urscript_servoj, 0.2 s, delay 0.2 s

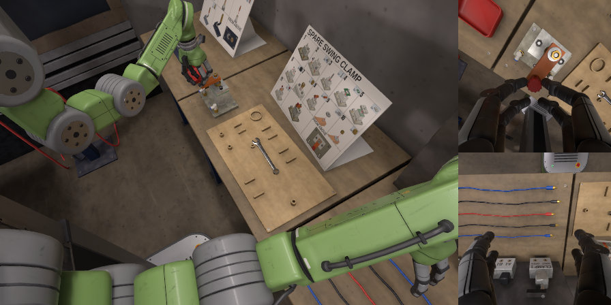R joints 14 10 70 35 115 153 11, 561 -319 269, 0 0 -100, 0 100 0, 126, tips 18 -74 147, 18 74 147, -18 74 147, -18 -74 147. L joints 34 1 58 46 132 132 -137, 476 461 154, 0 0 -100, 58 -82 0, 21, tips 19 18 147, 18 -19 147, -18 -14 145, -18 14 146. Torso joints 810. Base. Camera 299 -316 817, 15 53 -83, 88 -46 -14
servoj([0.2506, 0.1761, 1.2201, 0.6088, 2.0127, 2.6765, 0.1917]) # right
rq_move(0) # right
set_thumb([0.018, -0.074, 0.147]) # right
set_index([0.018, 0.074, 0.147]) # right
set_middle([-0.018, 0.074, 0.147]) # right
set_ring([-0.018, -0.074, 0.147]) # right
servoj([0.5885, 0.0249, 1.0103, 0.7976, 2.2967, 2.3052, -2.3861]) # left
rq_move(213) # left
set_thumb([0.019, 0.018, 0.147]) # left
set_index([0.018, -0.019, 0.147]) # left
set_middle([-0.018, -0.014, 0.145]) # left
set_ring([-0.018, 0.014, 0.146]) # left
set_torso([0.810])
set_base([0.000, 0.000, 0.0000])

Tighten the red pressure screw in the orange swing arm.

servoj([0.2506, 0.1761, 1.2195, 0.6097, 2.0132, 2.6760, 0.1920]) # right
servoj([0.5942, 0.0184, 1.0294, 0.7764, 2.3028, 2.2985, -2.5145]) # left
rq_move(208) # left
set_thumb([0.019, 0.020, 0.147]) # left
set_index([0.018, -0.020, 0.147]) # left
set_middle([-0.018, -0.015, 0.145]) # left
set_ring([-0.018, 0.014, 0.145]) # left
set_base([0.000, 0.000, 0.0002])
